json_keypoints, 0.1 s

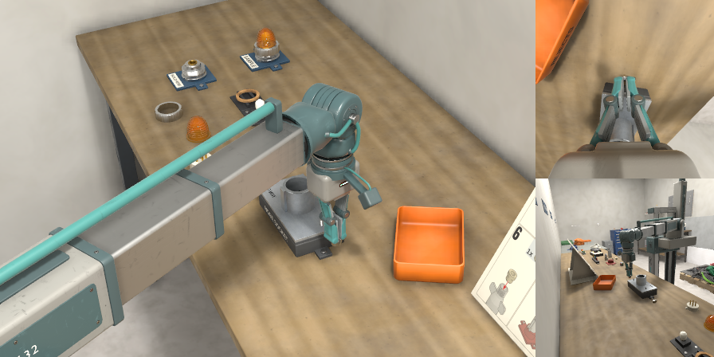R 418 -690 62, 0 0 -100, -23 97 0, 2. Base. Camera -614 -218 971, 77 -27 -57, -38 -92 -7
{"arm": {"points": [417.1, -690.5, 181.9, 420.2, -701.1, 61.9, 415.0, -679.2, 61.9]}, "base": [0.0, 0.0, 0.000]}

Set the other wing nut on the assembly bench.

{"arm": {"points": [400.5, -690.0, 151.9, 402.9, -699.5, 31.9, 398.2, -680.1, 31.9]}, "base": [-0.1, 0.0, 0.000]}
